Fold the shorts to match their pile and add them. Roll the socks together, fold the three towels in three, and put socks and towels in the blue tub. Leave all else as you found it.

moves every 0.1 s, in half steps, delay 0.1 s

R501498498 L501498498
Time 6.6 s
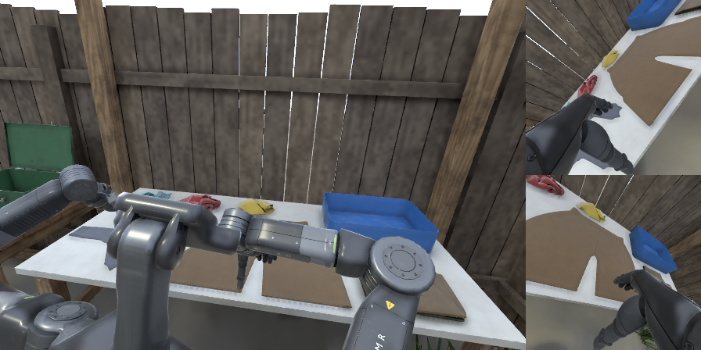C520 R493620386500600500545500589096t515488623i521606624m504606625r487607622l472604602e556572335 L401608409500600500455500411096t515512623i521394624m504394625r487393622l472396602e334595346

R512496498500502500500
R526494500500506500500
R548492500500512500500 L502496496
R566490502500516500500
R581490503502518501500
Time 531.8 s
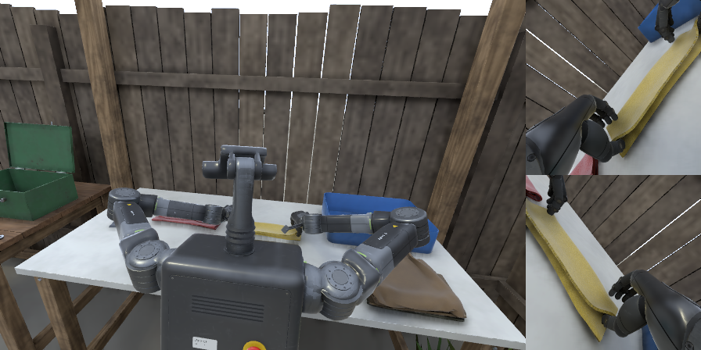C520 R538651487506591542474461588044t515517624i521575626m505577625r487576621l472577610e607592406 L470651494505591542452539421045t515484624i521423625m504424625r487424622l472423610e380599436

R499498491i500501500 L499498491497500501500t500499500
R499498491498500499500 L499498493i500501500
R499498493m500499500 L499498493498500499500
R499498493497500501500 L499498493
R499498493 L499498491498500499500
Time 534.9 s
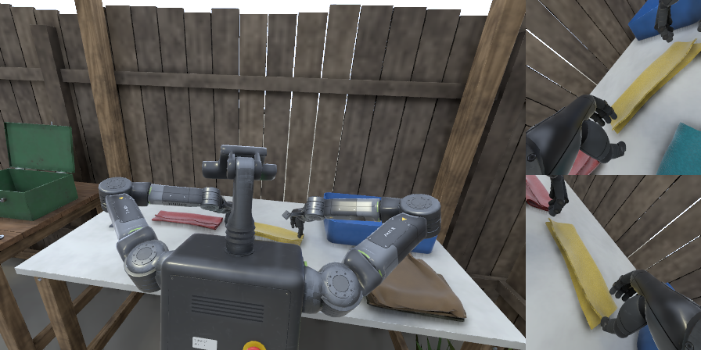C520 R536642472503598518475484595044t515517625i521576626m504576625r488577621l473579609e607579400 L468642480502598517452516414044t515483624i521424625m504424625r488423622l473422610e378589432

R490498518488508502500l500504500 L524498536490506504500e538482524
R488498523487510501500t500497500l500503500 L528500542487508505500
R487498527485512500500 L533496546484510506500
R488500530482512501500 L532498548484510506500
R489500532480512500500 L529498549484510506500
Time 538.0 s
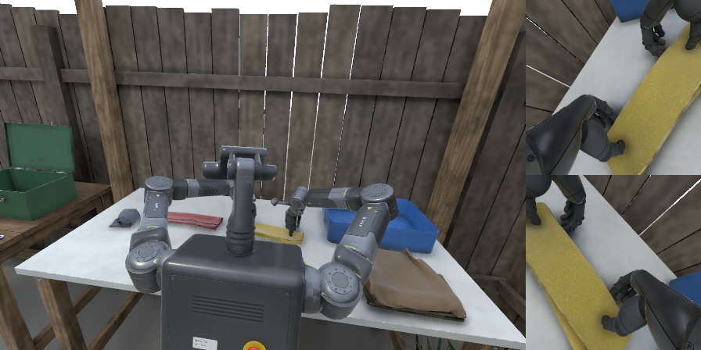C520 R532655490501599487494513599033t515521625i521569625m504569625r488569621l472570609e589581420 L481655506492599490439487422034t515479624i521429625m504430625r488431622l472423610e405593448

R501502492t500505500i500495500m500495500r500496500l500495500 L494502493t500496500i500504500m500504500r500505500l500503500
R501502492t500505500i500495500m500495500r500496500l500495500 L494502493t500496500i500504500m500504500r500505500l500503500
R499502491t500505500i500494500m500495500r500496500l500495500 L494502493t500497500i500504500m500504500r500505500l500504500
R499502491t500506500i500494500m500495500r500496500l500495500 L494502493t500496500i500504500m500505500r500506500l500504500
R501502492t500506500i500494500m500495500r500496500l500495500 L494502493i500505500m500505500r500506500l500504500
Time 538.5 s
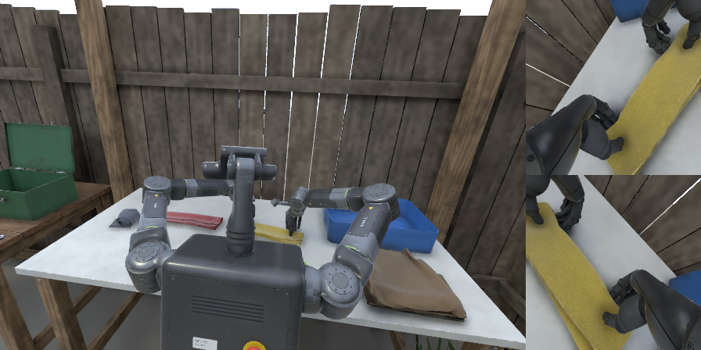C520 R532655488501599487494513599019t515527625i521562626m504561626r488563621l472563609e590581419 L480655504492599490439487422023t515473624i521434625m504437625r488439622l472429610e404593448

R501502492t500506500i500493500m500494500r500496500l500495500 L494502493t500497500i500505500m500505500r500506500l500505500
R502504490t500507499i500492499m500494499r500496500l501495500 L494502493t500496500i500506500m500505500r500506500l500505500
R502504490t500508499i500491499m500494499r500495500l501495500 L492504492i500507500m500505500r500506500l500506500
R502504490t500503499i500491498m500494499r500495500l500495500 L492504494t500496500i500507499m500506499r500506499l500506500
R502504490i500491498m500495500r500495500l500495500 L492504494t500495500i500509499m500506499r500506499l500506500
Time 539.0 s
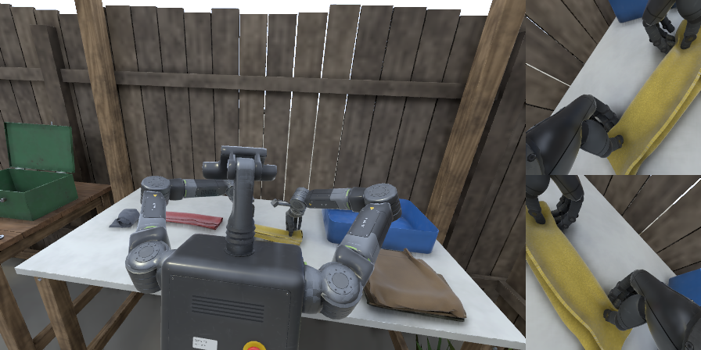C520 R532655487501599487494513599008t515531625i521556627m504553625r488556622l473555609e590580419 L480655503492599490439487422014t515470624i521440626m504442626r488447622l472437610e402593447

Ri500497499m500495500r500495500l500495500 L492504494i500509499m500506500r500506500l501507499
R503504493m500495500r500495500l500496500 Lt499494500m500505500r500504500l501507499
Rt500510498i499493498m500498499r500494500 Lt499499500i500506499m500506500l500506500
Rt501523492i498485494m501495496 Li500503499m500507499l500505500
Rt503535484i498478490m501491494 Lt499491498i499508498m500504498l500506500
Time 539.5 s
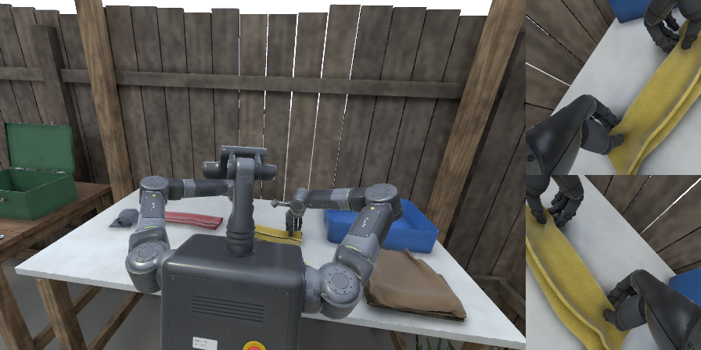C520 R531655486501599487494513599005t516532624i521554626m504551626r488548622l472549609e591580418 L479654503492599490439488422009t517470625i522444627m503448627r488453622l472447609e402592447

Rt503537482i498477489m501490494 Lt500479493i499513495m501505496
Lt501469489i498518493m501508495
Ri499478490 Lt502467487i498519492m501509495
Rt503535483m500489494
Lt502469487i499520492m501510495
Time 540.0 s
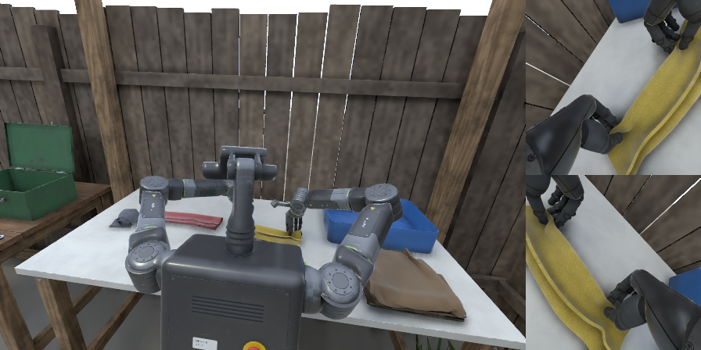C520 R531655486501599487494513599002t516535624i521553626m505551625r488547622l472549609e591580418 L479654503492599490439487422004t516466625i520445627m503448626r488453622l472451609e402592447

Ri498477489
Rt504536483i498476489m501488494
Li500521491m502511495
R503500497500500500500 L494504500500500500500t503469486
R503496497502500501500t503537482 L494498498501500498500
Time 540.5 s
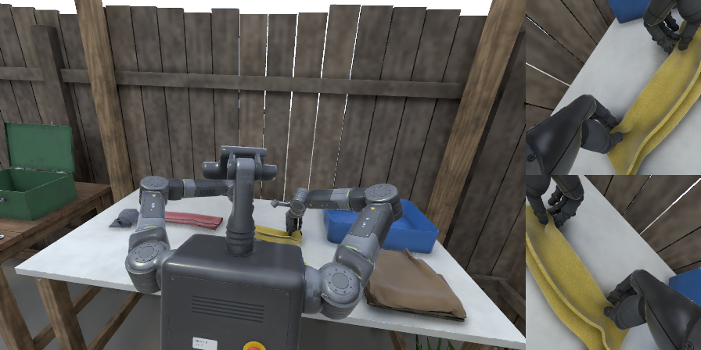C520 R531655486500599487494513599001t517535624i521553626m502550625r488547622l472549609e591580418 L480654503492599490438488422004t516466625i520446627m504448626r488453622l472451609e402593447

R502488494504500502500i497475489m503488495e504488491 L495490496502500496500
R500480494506500502500e506490490 L496480494502500494500
R499472491506500502500i497475488m503488494e507488488 L494472493502500494500
R501468492506500502500t503538481m501487493 L494468493504498495500
R500464494506500500500t503539481i497476488 L497464492506498496500
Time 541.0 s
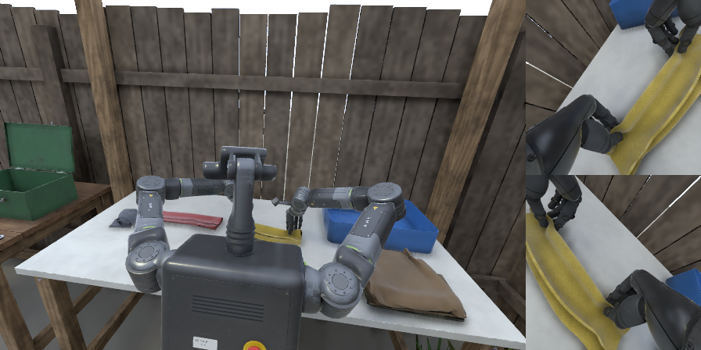C520 R531651485499600491494509599001t517534625i522552626m502549626r488547622l472549609e592579416 L479651502496600491438491422003t516465625i520446626m505448626r488453622l472451609e399592446

R500466494506498500500 L497466492505498498500
R500466496504498500500 L497466492505498498500
R500466494505498498500 L499466493505498498500e496482494
R500466494505498498500 L499464491505498498500e493478491
R498464495505498498500 L498466490504498500500
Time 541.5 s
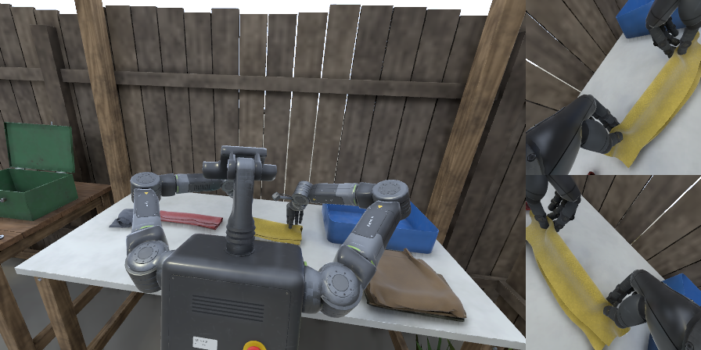C520 R531643485499600496493504600001t518535625i522553626m507550627r488547622l472549609e593575413 L479642500499600496439496421003t516465625i520446626m505448626r488453622l472451609e397588444

R500466496504498500500 L498468490504498500500
R500470496504498500500 L497470492503498499500
R500474496504498500500 L499474493503498499500
R499478497 L499478493503498499500
R499486497 L499486493
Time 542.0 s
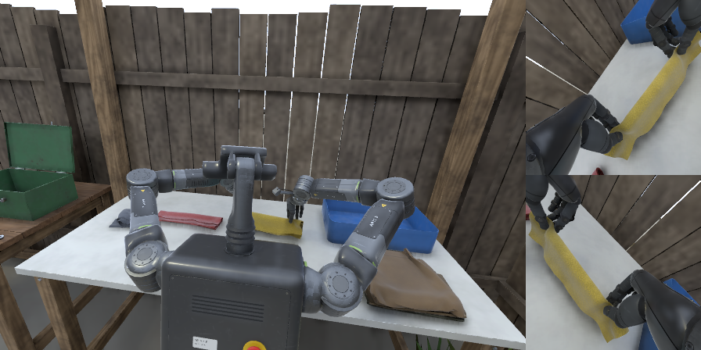C520 R531635484500600500491500600001t518535625i522553627m507550627r488547622l472549609e594572411 L479635499500600499440499420003t516465625i520446626m505448626r488453622l472451609e395584442

R501492498501500498500
hold
hold
hold
hold
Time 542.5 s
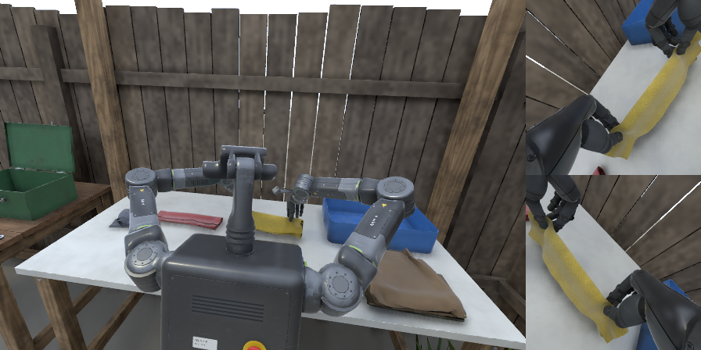C520 R531634484500600500491500600001t518536625i522553627m507550627r488547622l472549609e594572410 L479634498500600500441500420003t516465625i520446626m505448626r488453622l472451609e394584441

hold
hold
hold
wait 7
R503488503500498500500 L502488501502498501500
R506476507500496500500 L504476502502496501500
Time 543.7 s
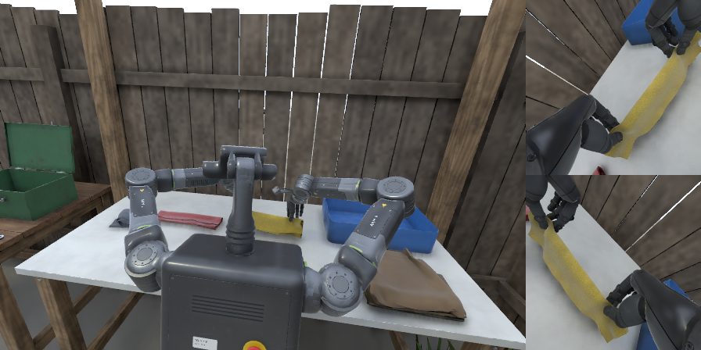C520 R531634484500600500491500600001t518536625i522553627m507550627r488547622l472549609e594572410 L479634498500600500441500420003t516465625i520446626m505448626r488453622l472451609e395583442

R510462513500494500500 L507462505500494500500
R512456518502494501500 L508456506500494500500
R516450524500494500500 L511450509500494500500t503469487
R517448527500492500500 L512448512500492500500e526472500
R516446528500492500500e492494503 L514446514500492500500
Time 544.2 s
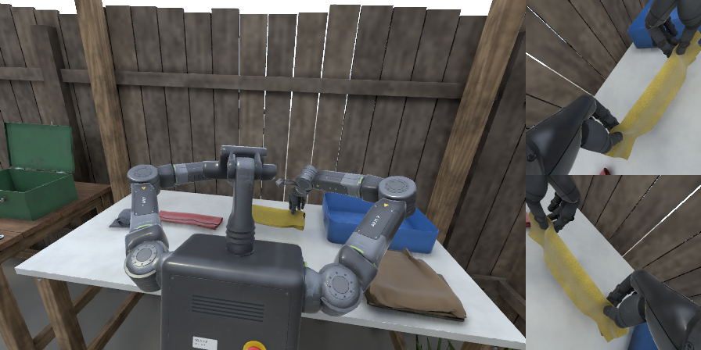C520 R534624489500600500486500599001t518536625i522553627m507550627r488547622l472549609e594571409 L481624500500600500445500417003t516465625i520446626m505448626r488453622l472451609e399578442

R518448529500492500500e490490502 L513448516500492500500
R519446532502492501500 L516446518502492501500
R519454532500494500500 L516454520500494500500
R518456534500494500500 L516456524500494500500
R517460533 L514460523500494500500
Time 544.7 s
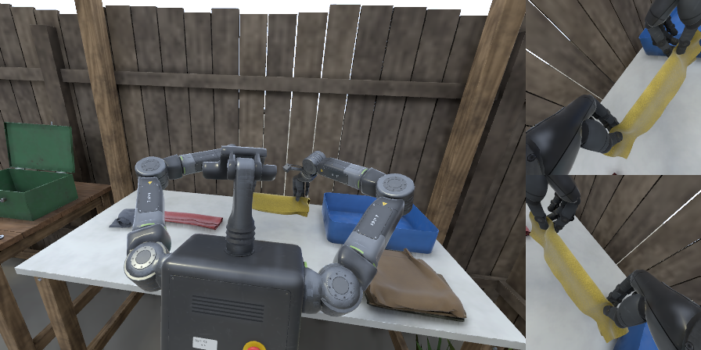C520 R538612497500600500479500598001t518536625i522553627m507550627r488547622l472549609e591569411 L485612505500600500450500413003t516465625i520446626m505448626r488453622l472451609e407573443

R515468526500496500500 L512466518
R509474519 L510474513503496499500
R505486509503498499500 L504484506
hold
L498496499500500500500
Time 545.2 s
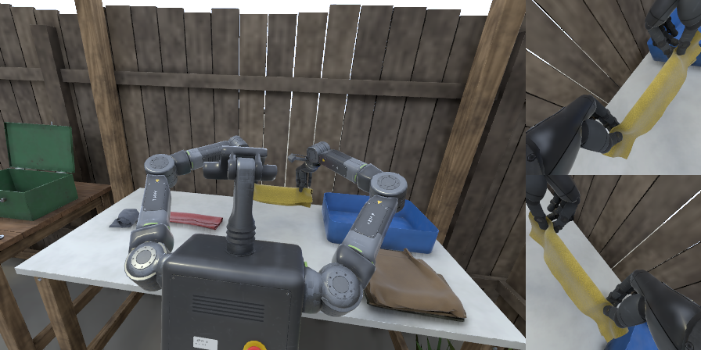C520 R541607503500600500477500597001t518536625i522553627m507550627r488547622l472549609e589569413 L488606509500600500453500412003t515465625i520446626m505448627r488453622l472451609e412571443

R499496497
hold
hold
hold
L496498498
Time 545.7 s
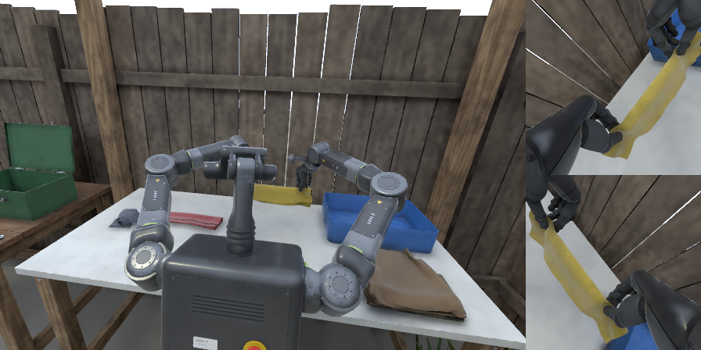C520 R541607503500600500476500597001t518536625i522553627m507550627r488547622l472549609e589569413 L488606510500600500453500412003t515465625i520446626m505448627r488453622l472451609e412571443

hold
hold
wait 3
B500498500
B500493500
B500484500
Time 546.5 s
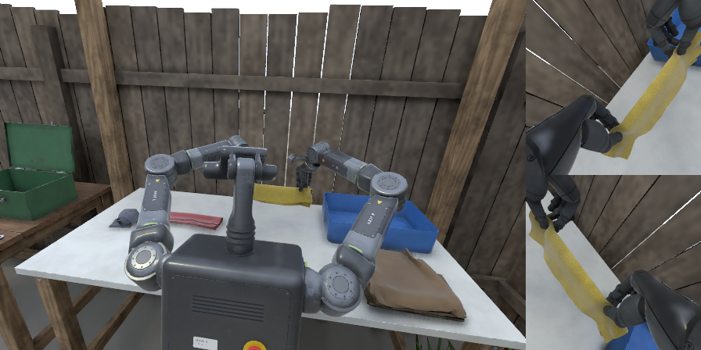C520 R541606503500600500476500597001t518536625i522553627m507550627r488547622l472549609e590569413 L488606510500600500453500412003t515465625i520446626m505448627r488453622l472451609e413571443

B500475500
B500466500
B500459499
B500452499
B500446500
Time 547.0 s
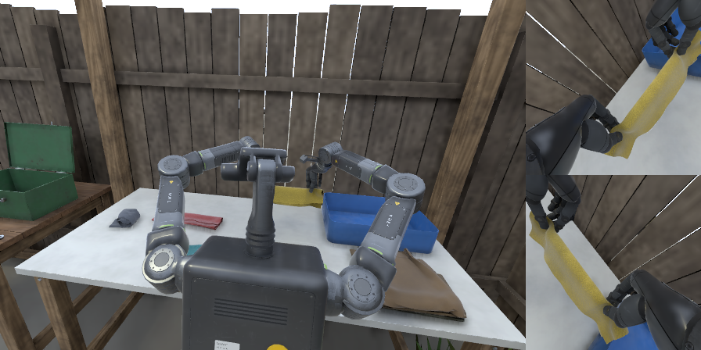C520 R555606501500600500477500597001t518536625i522553627m507550627r488547622l472549609e604569411 L502606508500600500453500412003t515465625i520446626m505448627r488453622l472451609e426571442

B500440500
B499435500
B499433499
B500431499
B500430499
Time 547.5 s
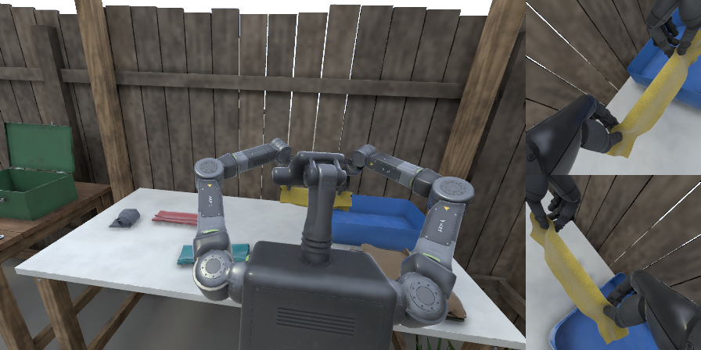C520 R590606496500600500477500597001t518536625i522553627m507550627r488547622l472549609e642569406 L537606503500600500453500412003t515465625i520446626m505448627r488453622l472451609e465571437

B500430500
B500431500
B500432499
B499437499
B499441499
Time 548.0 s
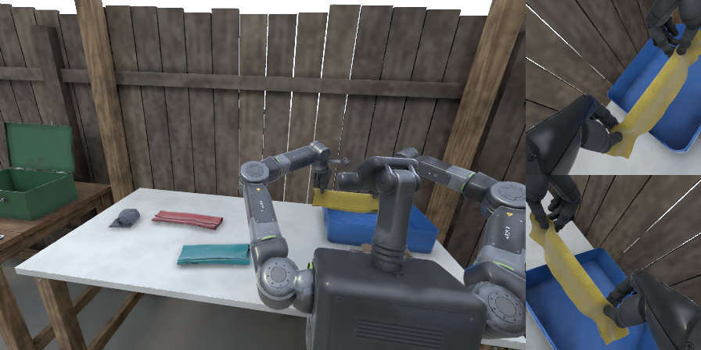C520 R623607492500600500477500597001t518536625i522553627m507550627r488547622l472549609e671569402 L570606499500600500453500412003t515465625i520446626m505448627r488453622l472451609e494571433

B500446500
B500452500
B500460500
B500468499
B500475500
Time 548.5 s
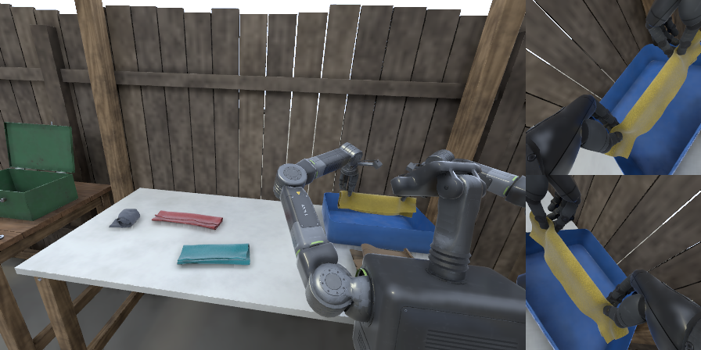C520 R652607488500600500477500597001t518536625i522553627m507550627r488547622l472549609e701569398 L599606495500600500452500412003t515465625i520446626m505448627r488453622l472451609e523571429

B500484500
hold
hold
hold
hold
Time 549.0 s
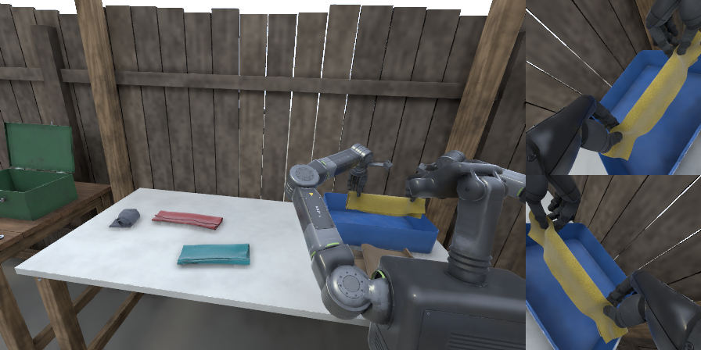C520 R657606488500600500477500597001t518536625i522553627m507550627r488547622l472549609e705569398 L604606495500600500452500412003t515465625i520446626m505448627r488453622l472451609e527571429

hold
hold
hold
hold
hold
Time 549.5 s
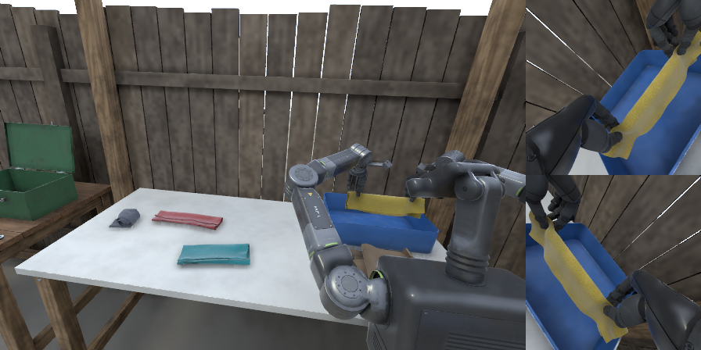C520 R657607488500600500477500597001t518536625i522553627m507550627r488547622l472549609e705569398 L604606495500600500452500412003t515465625i520446626m505448627r488453622l472451609e528571429

hold
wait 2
R498506495498500499500 L498506495498500499500
R498516495496500500500 L496516494496500500500
R497528492493500501500 L495528491493500501500
R497534492493500501500 L495534491493500501500
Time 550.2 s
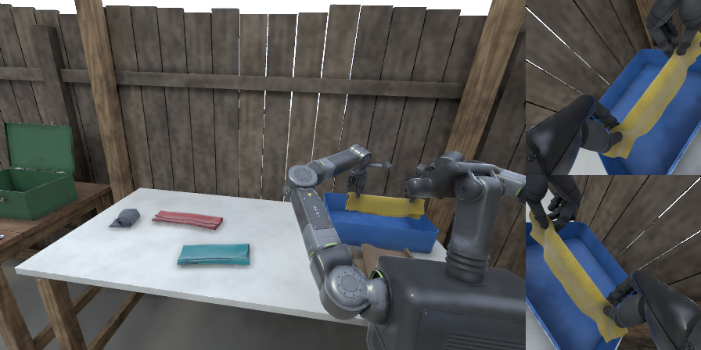C520 R657608487500600499477501597001t518536625i522553627m507550627r488547622l472549609e705570398 L604608494500600499452499412003t515465625i520446626m505448627r488453622l472451609e527572429

R498540490491500501500 L495542491491500501500
R498542490491500501500 L495544491491500501500
R498546490488500502500 L495546491490500502500
R499546493488498502500 L495544491490500502500
R499546493490498502500 L497546492491500501500e501516507
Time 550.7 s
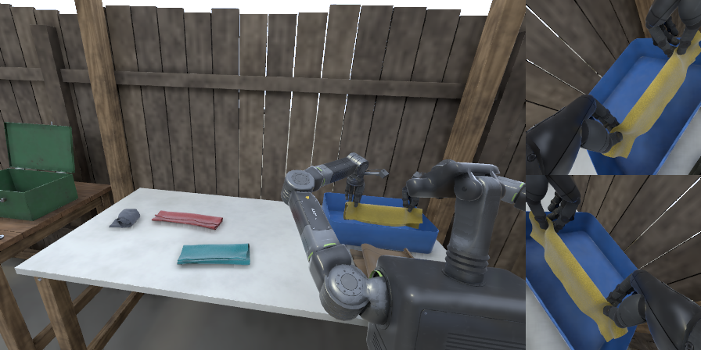C520 R656620485499599490477509597001t518535625i522553627m507550627r488547622l472549609e706575400 L603620492498600490452491413003t516465625i520446626m505448626r488453622l472451609e526578431

R500546494491500501500 L496546494491500501500
R500546494491500501500 L498546495491500501500
R500546496491500501500 L498546495491500501500
R500546496493500501500e495516511 L497548497491500501500
R499546497493500501500 L497546497493500501500
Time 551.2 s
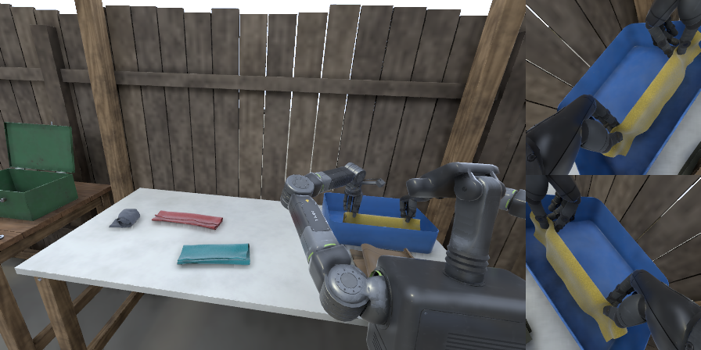C520 R656631484498598483476516596001t518535625i521553626m507549627r488547622l472549609e706579402 L602631491498599483452484414003t516465625i520446626m505448626r488453622l472451609e526582433

R499546497493500501500 L497546497493500501500
R501546498494500500500 L498546499493500501500
R502546505496500500500 L500546506
R502544512 L500546511497498501500
R502540516 L500542515
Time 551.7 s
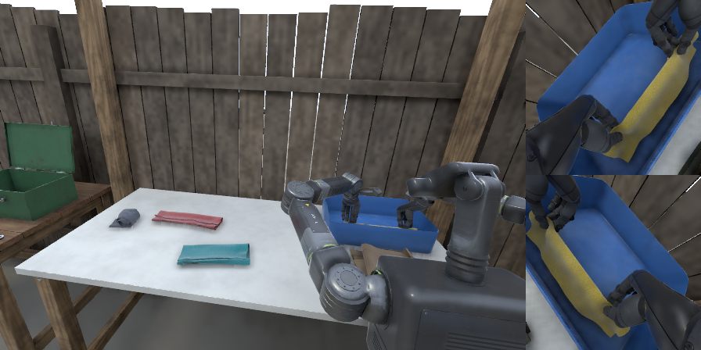C520 R656644484497597477476522595001t518535625i521553626m507549627r488547622l472549609e705585406 L602644491497597477452478415003t516465625i520446626m505448626r488453622l472451609e528589435

R502534516498500499500 L500536515e518522510
R502526516 L500526515500500500500e517514507
R501518513 L499518513
R501508507 L499508508
hold
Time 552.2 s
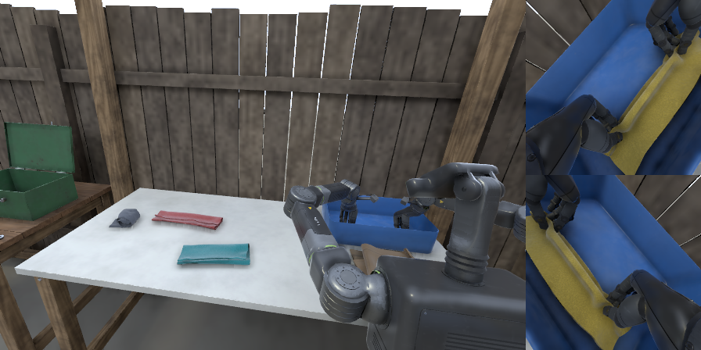C520 R656651488497597476476523594001t518535625i521553626m507549627r488547622l472549609e703589409 L603652495497597476453477415003t516465625i520446626m505448626r488453622l472451609e531592437

hold
L498500499
hold
R499496502 L497498501
R500494504 L498496506
R501492509502500501500 L500494511
R503490514 L501492513
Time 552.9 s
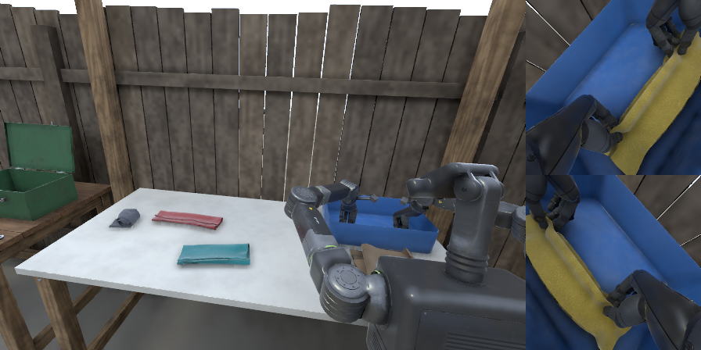C520 R657652489497597476476523594001t518535625i521553626m507549627r488547622l472549609e702590409 L603652496497597476453478415003t516465625i520446626m505448626r488453622l472451609e532593437

R504490517503500499500 L501490518503500499500
R503490519503500499500 L501492518
R502492520 L500494520503500499500
R502496520503500499500 L500498520
R503500519504500500500 L500500520504500502500
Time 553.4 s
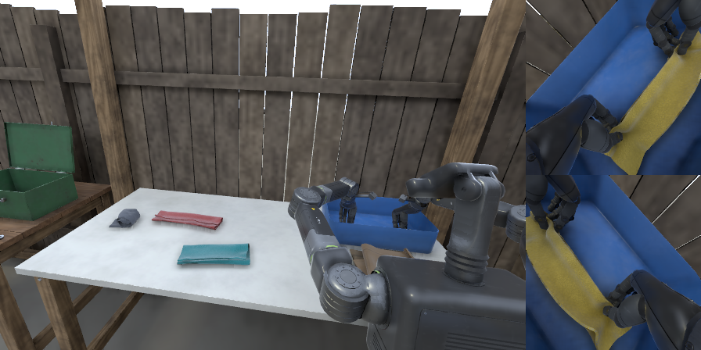C520 R657651494497597477476522595001t518535625i521553626m507549627r488547622l472549609e699590411 L604651500498597477453479414003t516465625i520446626m505448626r488453622l472451609e534594438

R503500519 L501502518
R502500516 L500500515504500500500
R502502512 L499502513
R501502507503500499500 L499502508
hold
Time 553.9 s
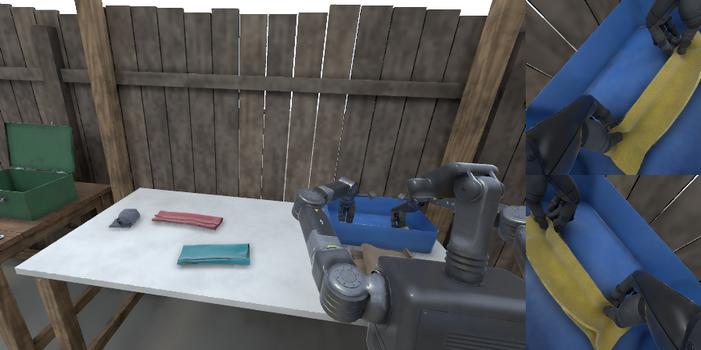C520 R658652498497598479476520595001t518535625i521553626m507549627r488547622l472549609e696593413 L604652506497598479453481414003t516465625i520446626m505448626r488453622l472451609e538596438

hold
hold
R500496500 L497498501
R500498504 L498498504503500499500
R501498507503500499500 L500500506504500500500
R502498510505500498500 L499500508504500500500
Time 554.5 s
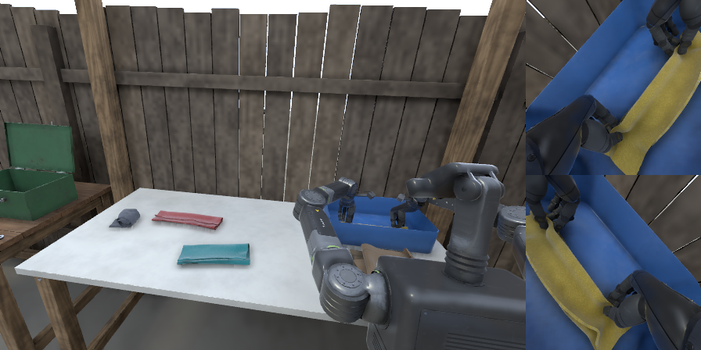C520 R658652499497598480476519595001t518535625i521553626m507549627r488547622l472549609e696593414 L604652506498598480453481414003t516465625i520446626m505448626r488453622l472451609e539596438

R502496510 L499500508504500500500
R502498505504500500500 L500498506
L498498504
R501498498
hold
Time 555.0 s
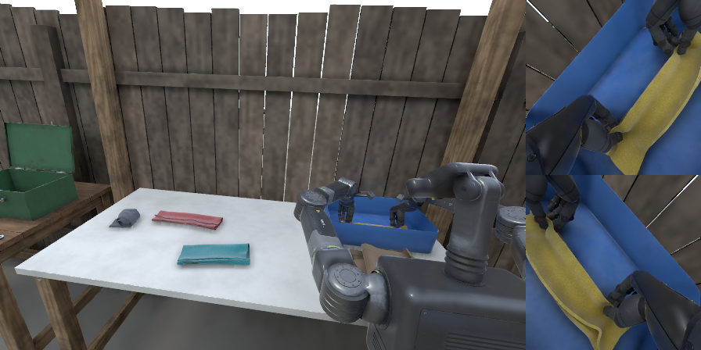C520 R658652502498598483477516596001t518535625i521553626m507549627r488547622l472549609e695593414 L605652509498598482453483414003t516465625i520446626m505448626r488453622l472451609e540597439

hold
R500496500t501533484i498479491m498490494r499503501l499502501 L498498499502500501500t502473489i500516494m500508496r499497501l499497501
Rt498513494i500500499m498505498r499512501l497513502 L498496499503500499500t501492496i501498499m499493499r499485502l496487502
R500494500503500499500t497487500i500521501m498522500r499528501l499529501 L497496501503500499500t499515500i502480500m499480500r497467502l499471501
R500494500t497476500i500526499m500529500r500529500l501530499 L497496501503500499500t499523500i501475499m500477500r499469500l501470499
R499494502504500500500t497472500i499523498m500526499r501520499 L500494500t499526500i500480498m500481499r501481498
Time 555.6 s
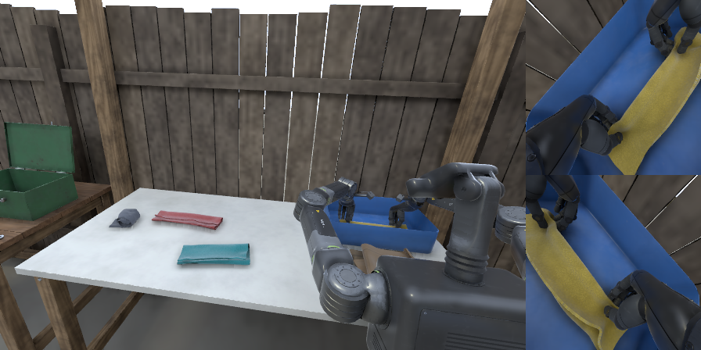C520 R658652502498599484477515596027t516526624i521570627m504568626r487571623l470575611e695593414 L604652509498599484453485413030t515476625i521430627m504431626r485425624l470426611e539597439

R499494502t499484500i500513498r501510499l502509498 L502494501503500499500t500514500i500488499m500487499r502493498l502491498
Rt500496500i500504499m500505499 Lt500504499
R500494500502500501500 L500494500504500500500t500499500i500498500m500497500
R500496500503498499500m500499500
R500496500e493496501 L500494500
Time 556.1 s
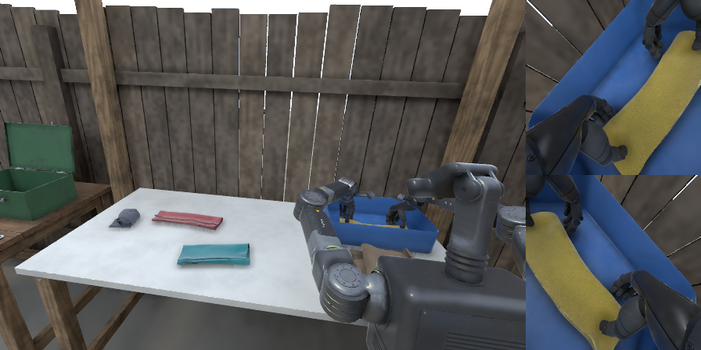C520 R659651503498599486476513596055t515512625i521581625m504582625r488581622l472584609e696593414 L605651510498599486452487413055t515488624i521419625m504418626r487418622l472417609e539596438

R498496499503500499500 L500496500502500501500
R499494502 L500496500503500499500
R500496500502500501500 L500496500503500499500
R499496502502500501500 L499496502503500499500
R500496500503500499500 L499494502
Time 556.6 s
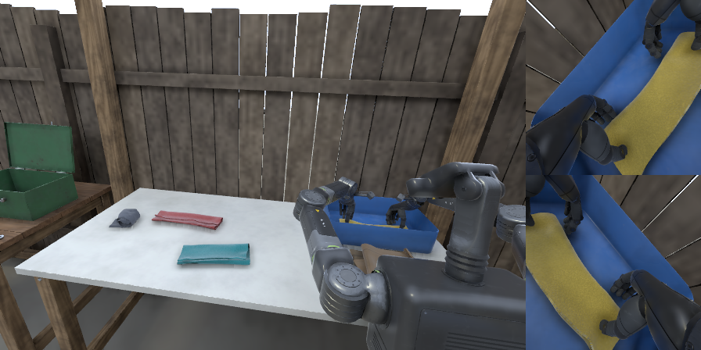C520 R659650504498599488476512596054t515512625i521581625m504581625r488581622l472584609e695592414 L605651511499599488452489413055t515488624i521419625m504419626r487418622l472417609e539596438

R500494500503500499500 L500494500502500501500
R500494500503500499500 L500494500503500499500
R499494502504500500500 L500494500504500500500
R498488504504500500500 L498488504504500500500
R500478504506500500500 L500480506506500500500e507488499
